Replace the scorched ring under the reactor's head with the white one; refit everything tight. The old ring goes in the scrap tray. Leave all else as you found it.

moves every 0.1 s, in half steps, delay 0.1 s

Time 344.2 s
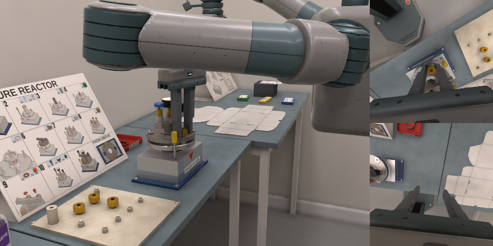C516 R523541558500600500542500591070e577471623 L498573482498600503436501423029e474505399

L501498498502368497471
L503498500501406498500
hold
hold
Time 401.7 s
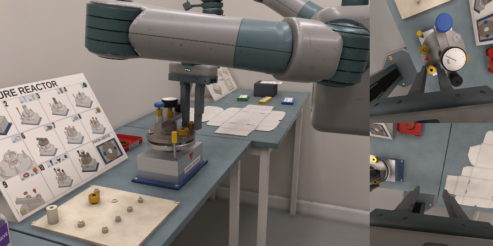C516 R523541558500600500542500591070e577471623 L504573495497600499413498549029e470503419

L501498498506354502500
L503498500504356501500
L503498500504356501500e502486501
L503498500504356501500
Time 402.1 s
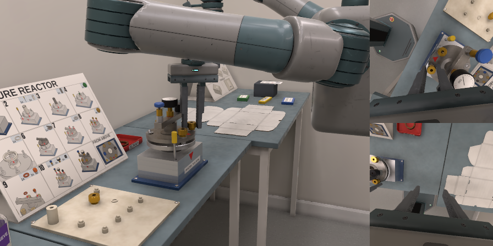C516 R523541558500600500542500591070e578471623 L504573495497600500406497467029e470501419

L503498500506356502500
L503498500506354502500e503484500
L501498498504354501500
L501498498504356501500
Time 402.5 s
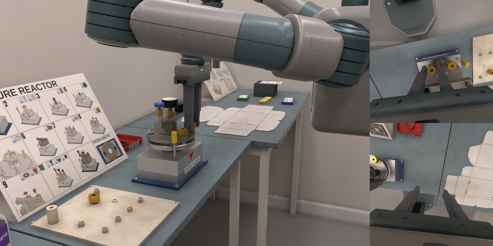C516 R523541558500600500542500591070e578471623 L504573495496600500464498407029e470498419

L500498500504356501500e501488498
L502498501506362502500
L503500500503432500500
L503500500500524500471e500502500
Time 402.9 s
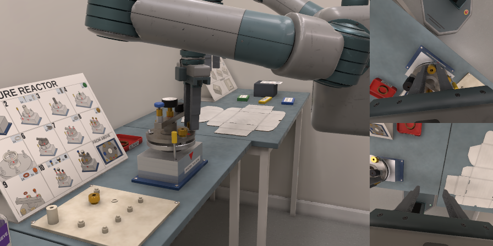C516 R523541558500600500542500591070e577471623 L504573495496600500544501410029e471495419

L501498498496600499500
L501498498496632499500
L501498498496642499500e497518500
L501498498494644501500
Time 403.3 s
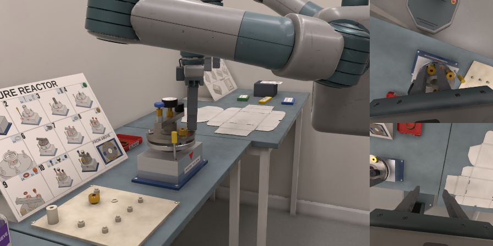C516 R523541558500600500542500591070e578471623 L504573495497600500493500400024e471496419

L500498500494646501500
L500498500494646501500e497518505
L500498500494644501500
L500498500493644503500e497510508
